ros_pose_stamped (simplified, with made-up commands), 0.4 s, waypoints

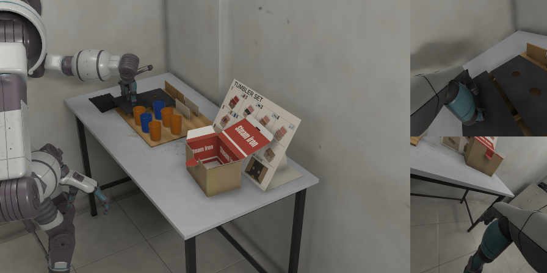R 172 -187 687, 0 1 -100, 91 -42 0, 119, tips 21 -14 152, 30 130 154, 6 130 155. L 450 446 777, 6 -4 -100, 25 -97 6, 23, tips 21 -28 153, 23 -88 154, 9 -56 78. Base. Camera 162 -1799 1926, 24 82 -52, 96 -29 -1
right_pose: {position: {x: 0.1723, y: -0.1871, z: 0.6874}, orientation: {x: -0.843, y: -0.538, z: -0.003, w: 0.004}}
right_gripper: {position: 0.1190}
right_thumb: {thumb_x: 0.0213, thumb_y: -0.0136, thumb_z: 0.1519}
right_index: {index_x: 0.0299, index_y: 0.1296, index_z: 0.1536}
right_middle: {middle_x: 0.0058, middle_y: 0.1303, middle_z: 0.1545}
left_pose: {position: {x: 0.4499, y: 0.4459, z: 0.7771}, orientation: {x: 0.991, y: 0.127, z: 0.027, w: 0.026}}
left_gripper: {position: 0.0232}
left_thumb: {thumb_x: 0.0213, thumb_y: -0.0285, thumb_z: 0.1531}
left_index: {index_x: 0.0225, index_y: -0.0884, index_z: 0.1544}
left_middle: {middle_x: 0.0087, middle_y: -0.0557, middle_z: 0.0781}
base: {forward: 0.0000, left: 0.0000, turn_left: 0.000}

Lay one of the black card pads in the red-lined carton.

right_pose: {position: {x: 0.1720, y: -0.1871, z: 0.6874}, orientation: {x: -0.839, y: -0.544, z: -0.002, w: 0.002}}
right_thumb: {thumb_x: 0.0212, thumb_y: -0.0135, thumb_z: 0.1519}
right_index: {index_x: 0.0300, index_y: 0.1295, index_z: 0.1536}
right_middle: {middle_x: 0.0057, middle_y: 0.1302, middle_z: 0.1545}
left_pose: {position: {x: 0.4514, y: 0.4496, z: 0.7769}, orientation: {x: 0.991, y: 0.128, z: 0.028, w: 0.025}}
left_gripper: {position: 0.0075}
left_thumb: {thumb_x: 0.0224, thumb_y: -0.0424, thumb_z: 0.1504}
left_index: {index_x: 0.0242, index_y: -0.0752, index_z: 0.1518}
left_middle: {middle_x: 0.0087, middle_y: -0.0557, middle_z: 0.0780}
base: {forward: 0.0000, left: -0.0030, turn_left: 0.003}
